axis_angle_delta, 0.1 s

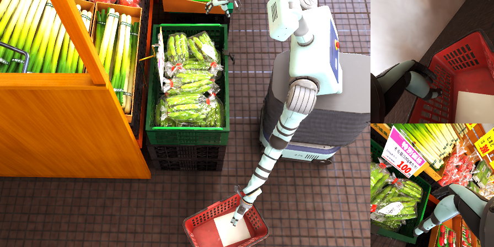R 548 -154 880, 0 0 -100, 99 -11 0, 81, tips 13 -10 103, 18 89 104, 3 90 105. L 337 638 269, 12 20 -97, -30 -93 -22, 24, tips 13 -21 104, 18 -58 105, 3 -58 105. Camera 463 981 2228, 10 -39 -92, -99 -16 -4

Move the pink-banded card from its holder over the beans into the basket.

right position: 0.0 0.0 0.0
left position: 0.0 0.0 2.6; rotation: 0.94 -0.33 0.00 0.3; gripper: 2.7; thumb: 0.0 0.1 0.0; index: 0.0 -0.1 0.0; middle: 0.0 -0.1 0.0
